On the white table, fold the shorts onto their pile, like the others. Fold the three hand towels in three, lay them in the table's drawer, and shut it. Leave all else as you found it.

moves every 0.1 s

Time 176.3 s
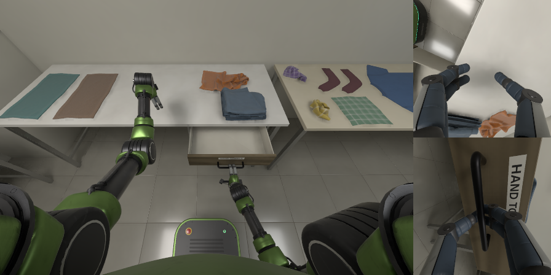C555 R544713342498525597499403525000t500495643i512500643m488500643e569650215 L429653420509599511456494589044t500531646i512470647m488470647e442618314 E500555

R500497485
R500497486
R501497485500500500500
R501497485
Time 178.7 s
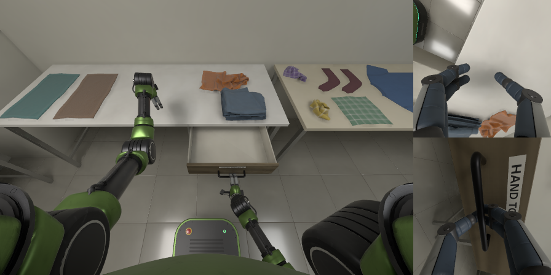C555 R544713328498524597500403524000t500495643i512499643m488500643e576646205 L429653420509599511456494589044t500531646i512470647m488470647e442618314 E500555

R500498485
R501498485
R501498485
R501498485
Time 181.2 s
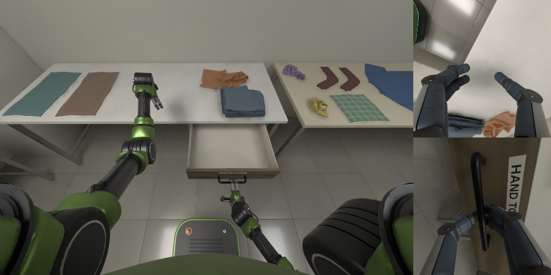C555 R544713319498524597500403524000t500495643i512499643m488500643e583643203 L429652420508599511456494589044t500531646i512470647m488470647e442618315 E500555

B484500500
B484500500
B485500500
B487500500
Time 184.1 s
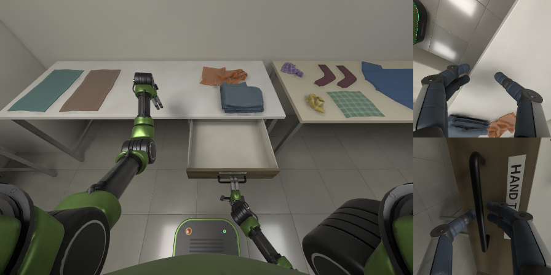C555 R544713321498524597500403524018t500482645i512517646m488517647e582643203 L429652421509599511456494589044t500531646i512470647m488470647e442618315 E500555

R500499500
Rm500501500
Rt500497500i500503500m500503500
R500499499
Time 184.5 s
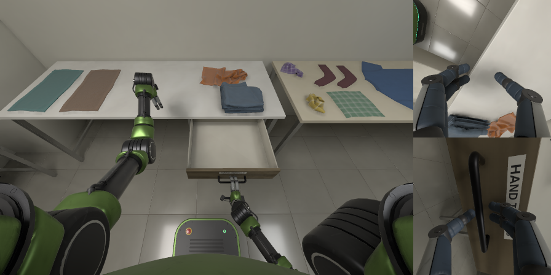C555 R544713321498524597500403524025t500478645i512521646m488521647e582643203 L429652421509599511456494589044t500531646i512470647m488470647e442618315 E500555

hold
R500499499
Rt500497500i500503500m500503500
hold
R500499499
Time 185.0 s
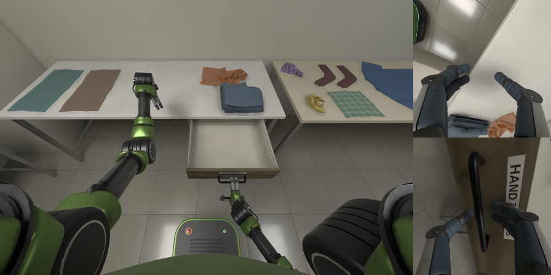C555 R544713321498524597500403524033t500475645i512524646m488524647e582643203 L429652421509599511456494589044t500531646i512470647m488470647e442618315 E500555

hold
R500498494499500500500t500498500i500502500m500502500
R500494482496500500500
R500488472492500500500t500497500i500503500m500503500
R501478471489500500500
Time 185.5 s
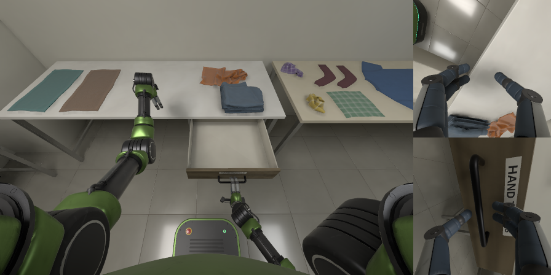C555 R544711317498528596500404528037t500473645i512526646m488526647e586641201 L429652421509599511456494589044t500531646i512470647m488470647e442618315 E500555

R501468479487500499500t500497500i500503500m500503500
R500459493488500500500
R499453505489500500500t500497500i500503500m500503500
R499451513490500500500t500498500
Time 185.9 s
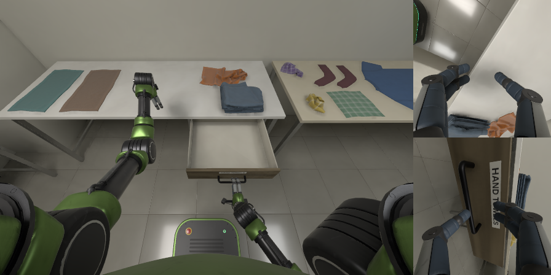C555 R544701313498540592499408540043t500469645i512529647m488529647e587639197 L429652421508599511456494589044t500531646i512470647m488470647e442618316 E500555

R499450518491500500500
R498451521491500500500
R497453525492500500500
R496456528493500500500
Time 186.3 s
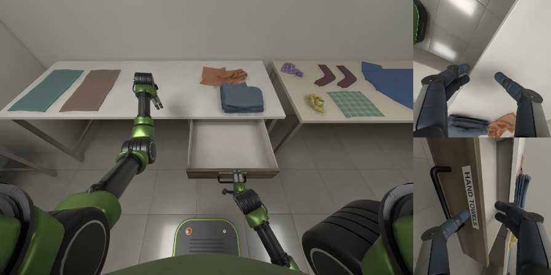C555 R544686319498549587499413549045t500468645i512530647m488531647e580642200 L429652421509599511456494589044t500531646i512470647m488470647e442618316 E500555

R496459530494500500500
R495463530494500500500
R495469527495500499500
R496476522496500499500
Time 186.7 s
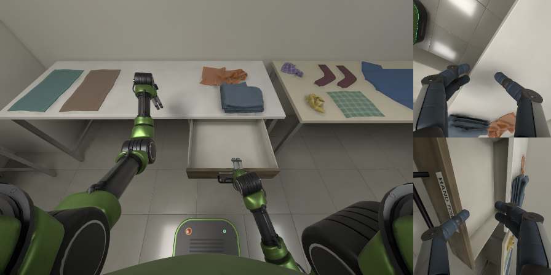C555 R542674328498555583499416555045t500468645i512531647m488531647e572649212 L429652421509599511456494589044t500531646i512470647m488470647e442618315 E500555

R497483516497500500500
R498490509
R499495504
hold
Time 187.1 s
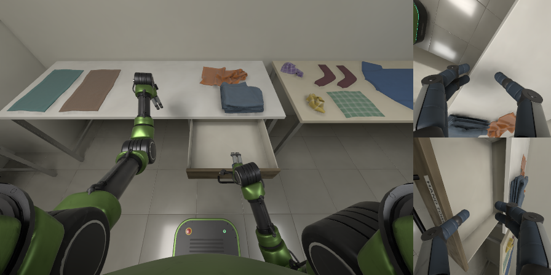C555 R541670332498557582499418557045t500468645i512531647m488531647e569651219 L429652421509599511456494589044t500531646i512470647m488470647e442618315 E500555

hold
hold
R501499505501503501500
R501498511502505502500
R501496520503509504500
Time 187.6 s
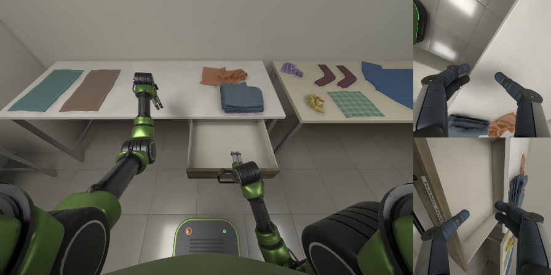C555 R541670334499557582501418557045t500468645i512531647m488531647e568651220 L429652421509599511456494589044t500531646i512470647m488470647e442618315 E500555

R502495528504513506500
R502493536505517509500
R502492542505519511500
R502491545505520512500
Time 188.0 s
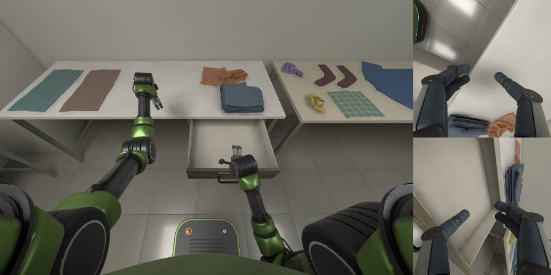C555 R542668344508553584516416552045t500468645i512531647m488531647e565653228 L429652421509599511456494589044t500531646i512470647m488470647e442618315 E500555

R502490545505521512500
R502490544505521512500
R501489543505521513500
R500489542504521514500
